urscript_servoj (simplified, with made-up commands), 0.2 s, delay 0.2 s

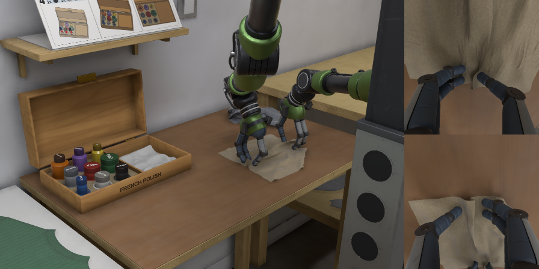R joints 13 -11 90 12 -41 161, 429 -285 837, -2 0 -100, -100 0 2, 36, tips 0 -26 145, 12 26 147, -12 27 147. L joints -37 28 39 23 -99 34, 416 -87 835, 2 0 -100, -100 0 -2, 21, tips 0 18 143, 12 -19 145, -12 -20 145. Torso joints 802. Base. Camera -586 965 1527, 70 -60 -39, -64 -76 1
right: servoj([0.2231, -0.2001, 1.5644, 0.2120, -0.7093, 2.8086])
right: rq_move(183)
right: set_thumb([0.000, -0.026, 0.145])
right: set_index([0.012, 0.026, 0.147])
right: set_middle([-0.012, 0.027, 0.147])
left: servoj([-0.6543, 0.4816, 0.6842, 0.3941, -1.7248, 0.6019])
left: rq_move(213)
left: set_thumb([0.000, 0.018, 0.143])
left: set_index([0.012, -0.019, 0.145])
left: set_middle([-0.012, -0.020, 0.145])
set_torso([0.802])
set_base([0.000, 0.000, 0.0000])

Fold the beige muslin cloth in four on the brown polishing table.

right: servoj([0.2238, -0.2003, 1.5548, 0.2152, -0.7022, 2.8041])
right: rq_move(201)
right: set_thumb([0.000, -0.019, 0.143])
right: set_index([0.012, 0.020, 0.145])
right: set_middle([-0.012, 0.019, 0.145])
left: servoj([-0.6538, 0.4858, 0.6716, 0.3934, -1.7188, 0.5994])
left: rq_move(200)
left: set_thumb([0.000, 0.021, 0.144])
left: set_index([0.012, -0.020, 0.146])
left: set_middle([-0.012, -0.021, 0.146])
